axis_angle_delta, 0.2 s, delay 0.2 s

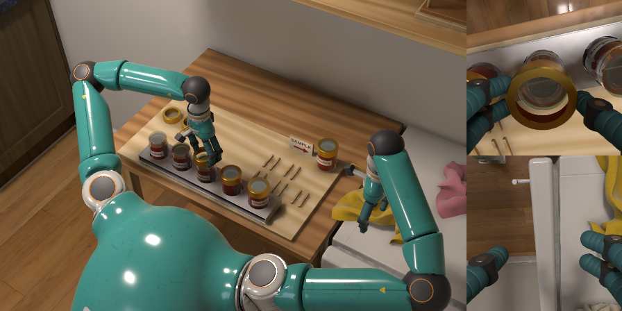R 379 -336 213, 0 0 -100, 100 0 0, 63, tips 0 -41 146, 12 40 146, -12 40 147. L 390 165 131, 0 0 -100, 26 97 0, 51, tips 0 33 145, 12 -35 146, -12 -34 146. Base. Camera -513 -597 1383, 55 40 -73, 56 -83 -4

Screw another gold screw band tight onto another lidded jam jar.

right position: 0.0 0.0 0.0; gripper: 6.3; thumb: 0.0 0.0 0.0; index: 0.0 0.0 0.0; middle: 0.0 0.0 0.0
left position: 0.4 0.0 -0.4; rotation: -0.09 0.22 -0.97 0.1; gripper: 3.6; thumb: 0.0 -3.3 -1.2; index: 0.0 2.8 -0.8; middle: 0.0 2.8 -0.8
base: 0.0 0.0 0.0
